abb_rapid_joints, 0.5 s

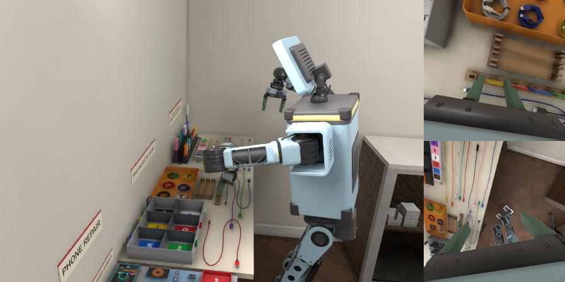R joints 92 84 -55 113 -75 106 -107, 346 -432 341, 9 15 -98, -63 -76 -17, 110. L joints 88 24 -106 111 -129 83 -65, 419 98 47, 35 13 -93, 35 -94 0, 42. Torso joints 509. Base. Camera -210 1465 872, 42 -84 -35, -89 -45 3
T_ROB_R: MoveAbsJ [91.9,83.6,-55.2,112.7,-75.0,106.2,-107.4], vmax, fine, tool0;
T_ROB_R: g_MoveTo 110.0;
T_ROB_L: MoveAbsJ [88.2,24.4,-106.5,110.9,-128.6,83.3,-64.8], vmax, fine, tool0;
T_ROB_L: g_MoveTo 41.7;
Set_torso [509.1];
Set_base [0.0,0.0,0.0];

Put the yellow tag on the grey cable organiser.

T_ROB_L: MoveAbsJ [88.3,24.4,-106.4,110.9,-128.6,83.3,-64.8], vmax, fine, tool0;
T_ROB_L: g_MoveTo 24.7;
Set_base [0.1,0.1,0.0];
